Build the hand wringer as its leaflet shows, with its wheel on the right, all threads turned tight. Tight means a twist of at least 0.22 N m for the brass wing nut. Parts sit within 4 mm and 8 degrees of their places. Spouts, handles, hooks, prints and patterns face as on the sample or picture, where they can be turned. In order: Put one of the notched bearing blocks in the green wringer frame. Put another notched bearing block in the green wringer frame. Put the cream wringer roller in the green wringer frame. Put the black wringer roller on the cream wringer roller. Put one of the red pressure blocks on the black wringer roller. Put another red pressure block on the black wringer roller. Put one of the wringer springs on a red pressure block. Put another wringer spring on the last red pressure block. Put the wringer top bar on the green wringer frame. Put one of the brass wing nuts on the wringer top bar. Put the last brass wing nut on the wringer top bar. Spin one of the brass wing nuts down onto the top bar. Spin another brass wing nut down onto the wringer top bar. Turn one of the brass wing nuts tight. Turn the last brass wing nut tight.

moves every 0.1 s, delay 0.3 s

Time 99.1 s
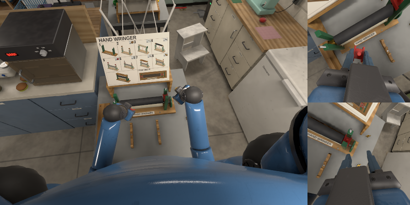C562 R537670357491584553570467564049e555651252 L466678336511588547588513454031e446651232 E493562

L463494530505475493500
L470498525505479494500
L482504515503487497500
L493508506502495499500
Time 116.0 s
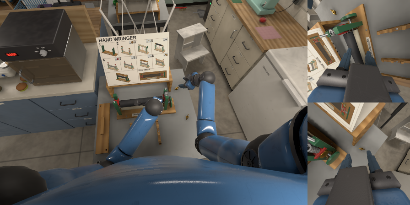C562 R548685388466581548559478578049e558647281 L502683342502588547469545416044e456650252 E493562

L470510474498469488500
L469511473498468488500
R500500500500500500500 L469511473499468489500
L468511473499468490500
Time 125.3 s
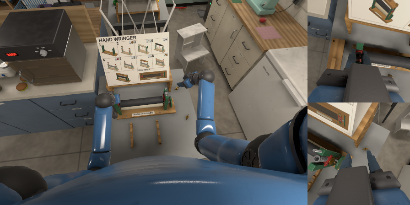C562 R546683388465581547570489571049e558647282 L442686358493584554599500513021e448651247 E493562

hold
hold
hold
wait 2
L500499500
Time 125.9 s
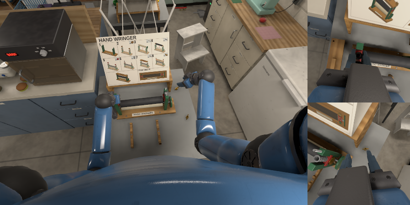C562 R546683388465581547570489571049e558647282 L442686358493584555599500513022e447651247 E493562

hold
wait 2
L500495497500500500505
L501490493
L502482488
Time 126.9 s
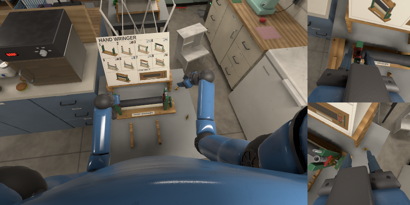C562 R546683388465581547570489571049e558647282 L442682355493584554599500513041e448651245 E493562

L475518470
L476533472498500500500
L479540475
L481541477499500500500
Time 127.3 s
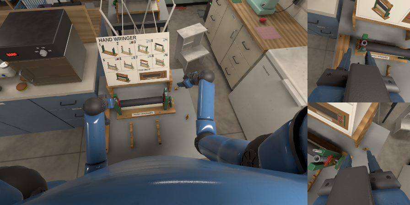C562 R546683388464581547570489571049e558647282 L437674342493584553599500513044e448651236 E493562

L480541476
L478538474498500500500
L478535474
L481532483
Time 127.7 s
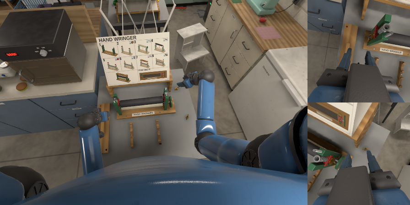C562 R546683388464581547570489571049e558647282 L427690331494585552599500513044e452649224 E493562

L485529492
L491520500
L497513503
L499506503
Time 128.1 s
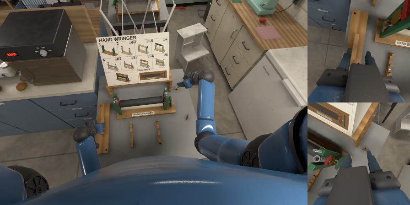C562 R546683388464581547570489571049e558647282 L417708321494586550599500512044e458648221 E493562

hold
hold
hold
hold
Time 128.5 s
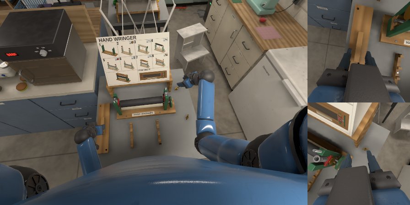C562 R546683388465581547570489571049e558647282 L416713321494586550599500512044e457649222 E493562

L500504502499499500500
L500509504
L499514508
L499519510
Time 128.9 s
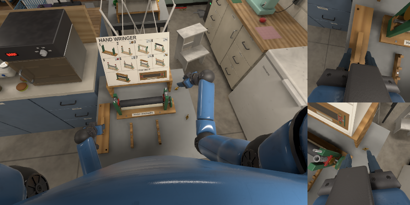C562 R546683388465581547570489571049e558647282 L416713321494586550599500513044e457649223 E493562

L499519511
L499517509
L499513507
L499509505
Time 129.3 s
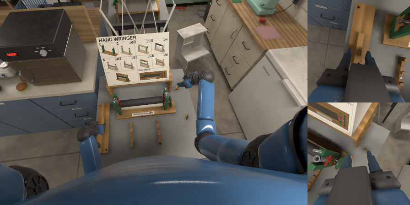C562 R546683388465581547570489571049e558647282 L415719325493587549599500513044e455650226 E493562

L499504503
hold
hold
L501500499500500500470
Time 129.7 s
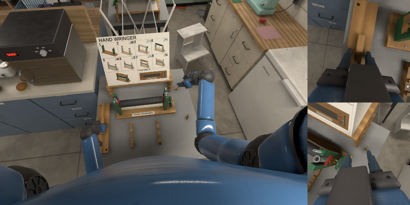C562 R546683388465581547570489571049e558647282 L415725328493587549599500514044e452650230 E493562

hold
L500500500
hold
hold
hold
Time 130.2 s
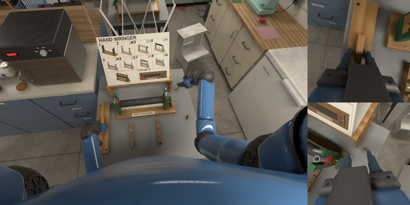C562 R546683388465581547570489571049e558647282 L415725328493587549599500513041e452650231 E493562

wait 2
L500494500500500500490
L500486500
L500473502500501501500
L501462504499503501500
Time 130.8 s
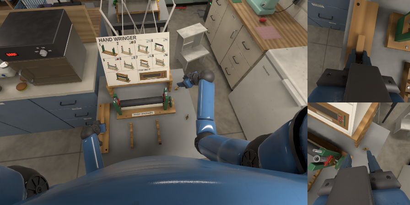C562 R546683388465581547570489571049e558647282 L415725328493587549599500513021e452650231 E493562

L502453508498505500500
L502448511498507500500
L503446513497509501500
L503446513497510501500
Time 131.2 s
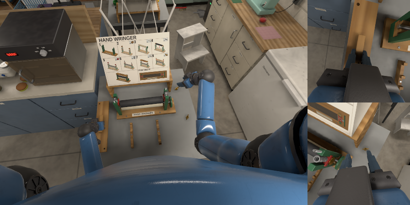C562 R546683388465581547570489571049e558647282 L415712329494588548599501510021e453650230 E493562

L503446514498510501500
L504447514498510500500
L509447515498511500500
L514449516498514501500
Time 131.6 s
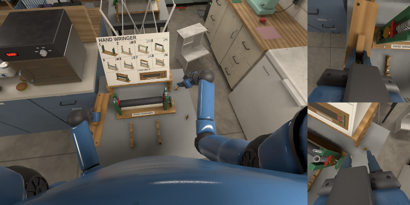C562 R546683388465581547570489571049e558647282 L417689334500590544600502497021e449651238 E493562

L521455517498516502500
L528464518499518502500
L534476517500519502500
L538487516501518502500
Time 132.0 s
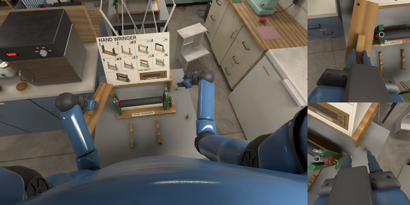C562 R546683388465581547570489571049e558647282 L420670340506591540598502481021e444650249 E493562

L541497514502518502500
L542504512503518503500
L542507512502518502500
L542508512502518501500
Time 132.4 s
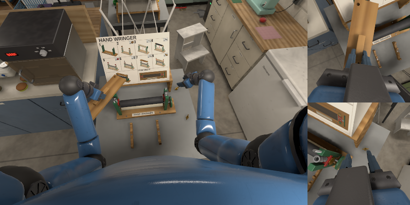C562 R546683388465581547570489571049e558647282 L434659348513592537589506455021e443648261 E493562

L540507511501518501500
L537506510501518500500
L534504509500518499500
L531503508499518498500
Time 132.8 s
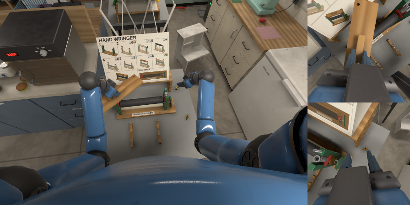C562 R546683388465581547570489571049e558647282 L453662354520592535573510432021e446648264 E493562

L527501507499518497500
L524499506498518496500
L521497505497517495500
L519497505497516494500
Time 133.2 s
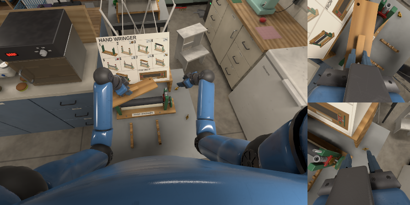C562 R546683388465581547570489571049e558647282 L469665358530591527551509414021e449646270 E493562

L517499504498515494500
L514502503499512494500
L509506502499508496500
L504507501500504498500
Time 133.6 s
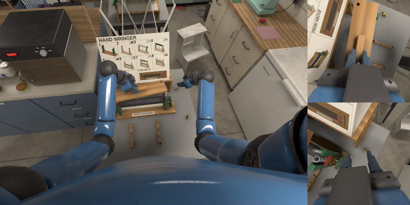C562 R546683388465581547570489571049e558647282 L479665361542589514526503404021e450642279 E493562

L501504499
hold
L500499499
hold
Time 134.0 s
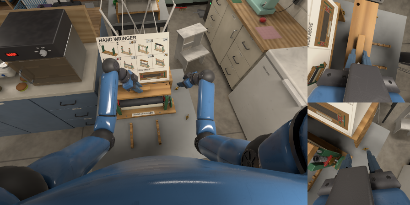C562 R546683388465581547570489571049e558647282 L483668362549587506513500401021e450641282 E493562

hold
L499501499
L499503499
L499503499
L499503499
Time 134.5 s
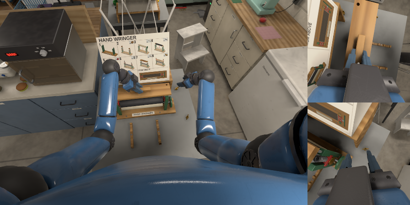C562 R546683388465581547570489571049e558647282 L483668362549587507513500401021e450641281 E493562

L499504499
L500504499
L500504499
L500504499
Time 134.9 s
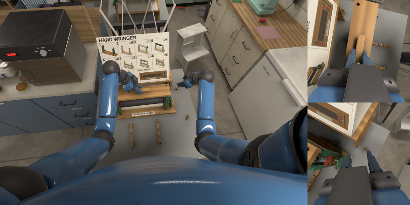C562 R546683388465581547570489571049e558647282 L483670361549587507513500401021e450641281 E493562

L500504500
L500504500
L500503499
L500503499
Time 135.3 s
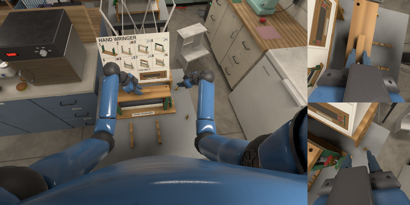C562 R546683388465581547570489571049e558647282 L483672361549587507513500401021e450642280 E493562

L500504500
L500504500
L499504499
L499504499
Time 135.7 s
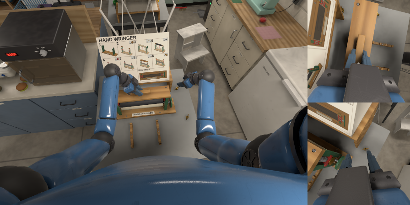C562 R546683388465581547570489571049e558647282 L483674361549587507513500401021e450642280 E493562

L500503499
L500501500
hold
hold
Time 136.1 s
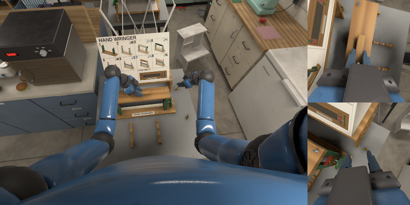C562 R546683388465581547570489571049e558647282 L483677361549587507513500401021e450642279 E493562

hold
L500499500
hold
hold
hold
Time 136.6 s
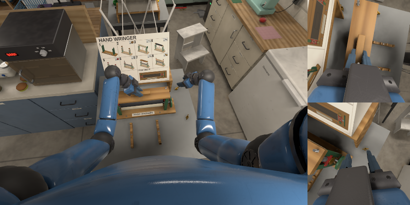C562 R546683388465581547570489571049e558647282 L483677361549587507513500401021e450642279 E493562

L500500500500500500518
hold
hold
hold
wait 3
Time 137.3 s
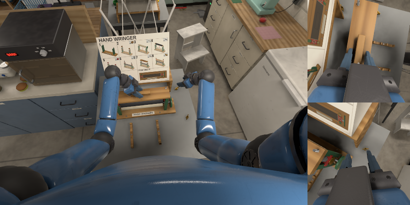C562 R546683388465581547570489571049e558647282 L483677362549587507513500401039e450642280 E493562

hold
R500500501502498498500 L498496499
R501501503503495495500 L494491499
R500502506506490490500 L488482499
R500502510509485485500 L481476500501500502500
R500502511510481481500 L470481505506498505500
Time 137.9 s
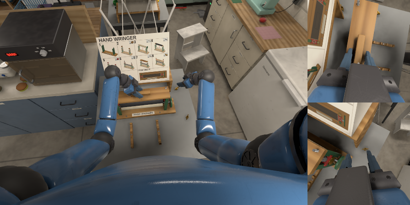C562 R546683388465581548568486572049e558646282 L482676361549587507513500401039e449642280 E493562

R500501511511479479500 L461490511511497507500
R500500511511479477500 L456498514513497509500
R500499511510478477500 L453503516513497510500
R501499511509478477500 L452505517513497509500
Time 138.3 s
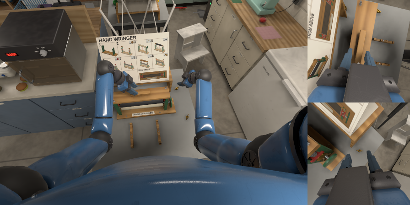C562 R546684393473582551542462583049e556646284 L471668363545588513515507401039e446642279 E493562

R501499511508478476500 L451506517512497508500
R500499510507478476500 L450507517511498508500
R501498511507479476500 L449508517510498507500
R501497510506481478500 L451510517510498506500
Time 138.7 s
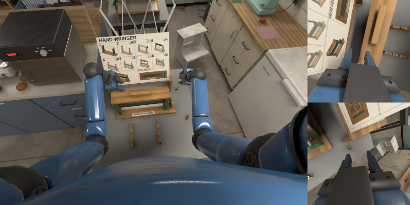C562 R547684397482581556502444583049e555645286 L453669369533589530517526405039e443643277 E493562

R501497508504484481500 L452513516510498505500
R500498506503489486500 L453515515509498503500
R500498504502493492500 L456516515508499502500
L461516513507499502500
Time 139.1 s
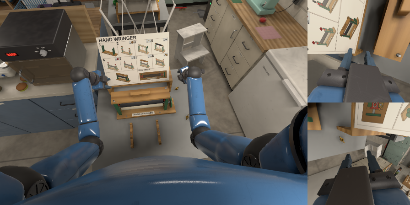C562 R547683402494580560452445568049e553644288 L428673377522586547516544412039e437643276 E493562

R500500500500499499500 L468514511506499501500
L479510507504499501500
L488506504502500501500
L495503501501500500500
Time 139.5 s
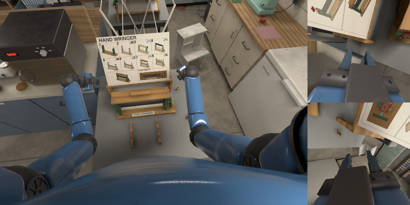C562 R547682404496579562440449562049e553644288 L411680383519581555515553417039e432642277 E493562

L499500500
L500499500
hold
hold
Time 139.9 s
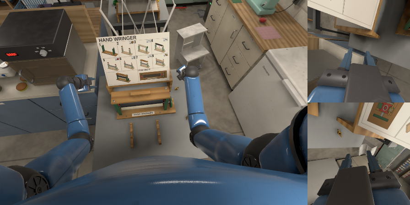C562 R547683404497579562440449562049e553644288 L404683385518579559515557419039e429640278 E493562

R500499500
hold
Re500504500 Le500504500
hold
Re500508501 Le500508501
Re500509501 Le500509501
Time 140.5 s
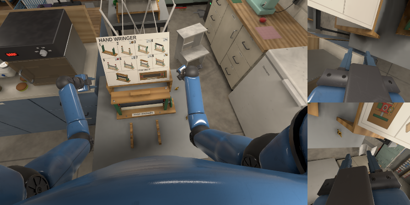C562 R547682404497579562440449562049e553644288 L404683385518579559516557419039e429640278 E493562

Re500511501 Le500511501
R500498500e500510502 L500498500e499510501
Re500512502 Le499511502
Re500513503 Le499512502
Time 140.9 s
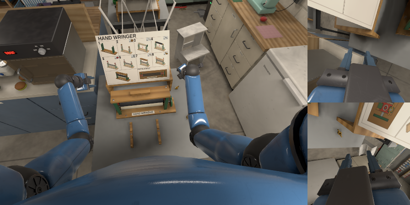C562 R547679404497579562440449562049e553645289 L404679385518579559516557419039e429641279 E493562

Re500514503 Le499514502
Re500515504 Le499514503
Re500515504 Le498515504
Re500516505 Le498516504
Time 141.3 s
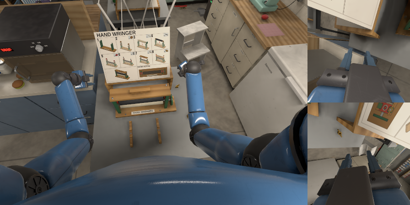C562 R547673404497579562440449562049e553644290 L404674385518579559516557419039e429640279 E493562

Re500517505 L500499500e498517504
Re500517506 Le498517505
Re500517507 Le498517505
Re500517507 Le497517506
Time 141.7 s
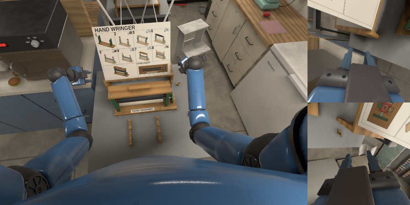C562 R547666404497579562440449562049e553643291 L404666385518579559516557419039e428639280 E493562

Re500517507 Le497517506
Re500516508 Le497516506
Re500515508 Le497515506
Re500515508 Le497515506
